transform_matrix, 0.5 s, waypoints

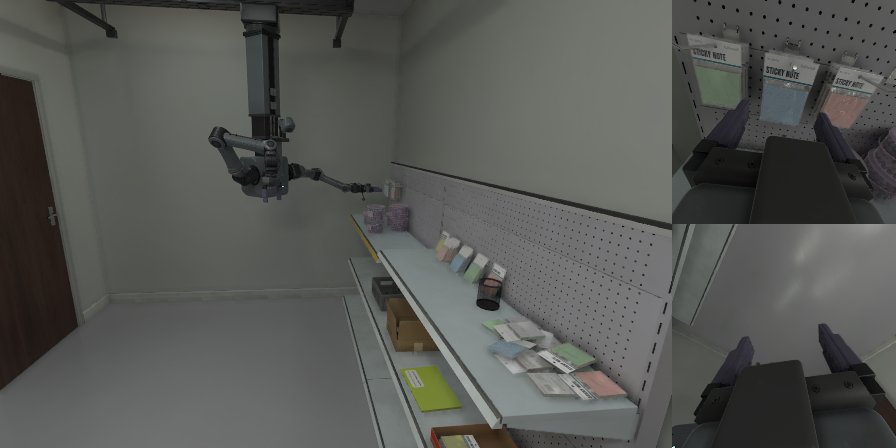R 415 -365 288, 0 0 -100, 0 -100 0, 94. L 446 862 215, 76 65 -3, 65 -76 1, 94. Base. Camera 1718 -1665 596, -54 80 -24, 83 56 1
right matrix: 1.000 0.000 0.001 0.415 0.000 -1.000 0.000 -0.365 0.001 0.000 -1.000 0.288; gripper: 0.094
left matrix: 0.022 0.652 0.758 0.446 0.026 -0.758 0.651 0.862 0.999 0.006 -0.034 0.215; gripper: 0.094
base: 0.000 0.000 0.000

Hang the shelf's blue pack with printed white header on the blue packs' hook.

right matrix: 1.000 0.000 0.000 0.415 0.000 -1.000 0.000 -0.365 0.000 0.000 -1.000 0.287
left matrix: 0.022 0.651 0.759 0.419 0.025 -0.759 0.651 0.840 0.999 0.005 -0.033 0.218
